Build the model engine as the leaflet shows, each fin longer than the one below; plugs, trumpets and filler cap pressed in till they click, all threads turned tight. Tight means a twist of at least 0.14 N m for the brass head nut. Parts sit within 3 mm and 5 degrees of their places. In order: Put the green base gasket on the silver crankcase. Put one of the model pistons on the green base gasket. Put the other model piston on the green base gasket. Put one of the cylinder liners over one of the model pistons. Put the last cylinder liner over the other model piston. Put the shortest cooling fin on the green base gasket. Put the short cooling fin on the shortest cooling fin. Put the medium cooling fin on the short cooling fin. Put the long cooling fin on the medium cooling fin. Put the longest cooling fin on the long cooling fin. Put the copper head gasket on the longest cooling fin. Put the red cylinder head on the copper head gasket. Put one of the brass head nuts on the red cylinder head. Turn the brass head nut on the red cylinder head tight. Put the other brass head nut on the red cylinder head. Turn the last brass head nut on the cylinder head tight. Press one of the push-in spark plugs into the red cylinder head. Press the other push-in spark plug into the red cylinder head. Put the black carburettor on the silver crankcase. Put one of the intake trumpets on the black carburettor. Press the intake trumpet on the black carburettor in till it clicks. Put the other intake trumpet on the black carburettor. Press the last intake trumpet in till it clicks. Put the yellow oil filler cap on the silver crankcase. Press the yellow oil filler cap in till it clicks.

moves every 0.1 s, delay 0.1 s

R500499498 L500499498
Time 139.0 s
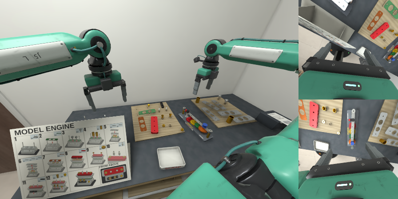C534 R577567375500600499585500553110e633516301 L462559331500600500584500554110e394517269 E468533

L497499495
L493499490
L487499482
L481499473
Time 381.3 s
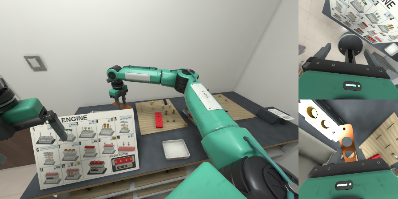C534 R452598382501600500542499591043e544545362 L428562285500600500584500554110e359523226 E468533

R454500491501469501500e452503489
R465500494501472501500
R473501495501482501500
R478504495501492501500
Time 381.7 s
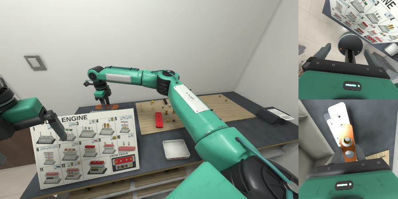C534 R431598378501600500495500600043e522546357 L429561285500600500584500554110e360523227 E468533

R486507497
R495508499
R501505500
hold
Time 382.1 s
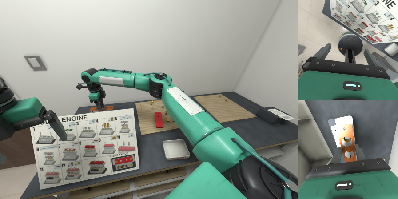C534 R424601377500600501488499599043e516548355 L429561285500600500584500554110e360523227 E468533

hold
hold
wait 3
R502500500
hold
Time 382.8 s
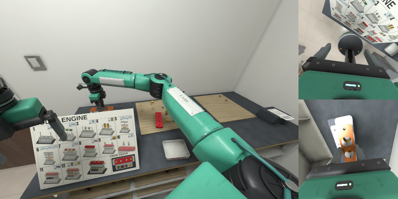C534 R424602377500600501488499599043e516549355 L429561285500600500584500554110e360523226 E468533

R502499499
hold
hold
hold
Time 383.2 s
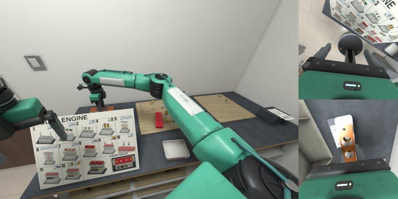C534 R424602377500600501488499599043e516549355 L429561285500600500584500554110e360523227 E468533

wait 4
R501503499
R501506499500499499500
R501507499
R500505499501500500500
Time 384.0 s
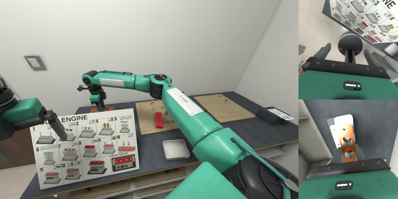C534 R424604377501600501487499599043e516550355 L429561285500600500584500554110e360523227 E468533

R501502499
hold
hold
hold
R501503499
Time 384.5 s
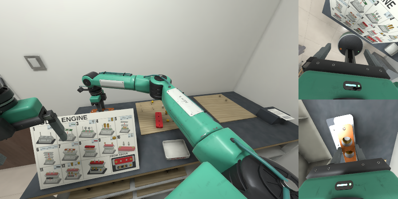C534 R424605377501600502487498599043e516550355 L429561285500600500584500554110e360523227 E468533

R501508499
R501510500
R501509500
R501507499e497502499
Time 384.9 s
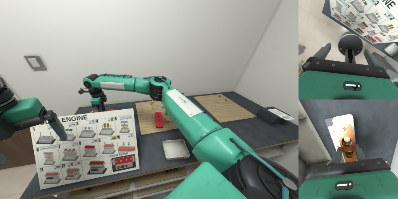C534 R424608377501600502487498599043e516552355 L429561285500600500584500554110e360523227 E468533

R501505499
hold
hold
hold
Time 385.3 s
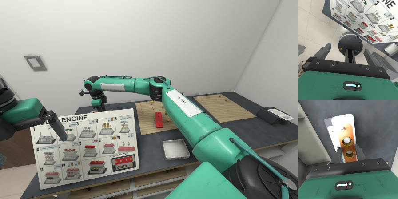C534 R424611377501600502487498599043e515553356 L429562285500600500584500554110e360523227 E468533

R501500499500500500512
hold
hold
hold
R501496499
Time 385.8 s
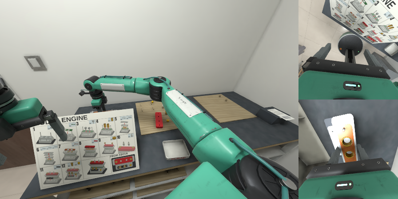C534 R424611377501600502487499599055e515553355 L429562285500600500584500554110e360523227 E468533

R501489499
R503479499
R506469500
R517470501500506500511
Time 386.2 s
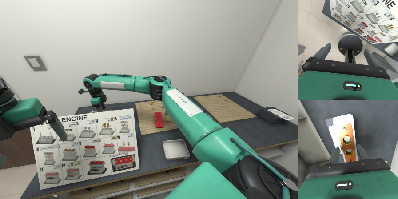C534 R424607377501600502487498599055e516551355 L429562285500600500584500554110e360523226 E468533

R535483502499518500500e531491510
R550494504499527500500e547494513
R558498505500530500500e555496512
R562499505499531500500e557500510
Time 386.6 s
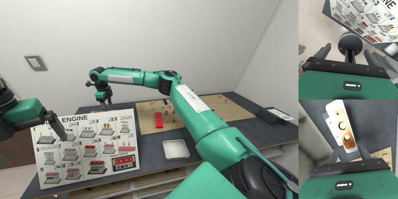C534 R437599378501600501511499599066e530546359 L429562285500600500584499554110e360523227 E468533

R562498504499531500500e558500506
R562500504499532500500e556500502
R562501505499534500500e557502498
R562503505499535500500e555504495
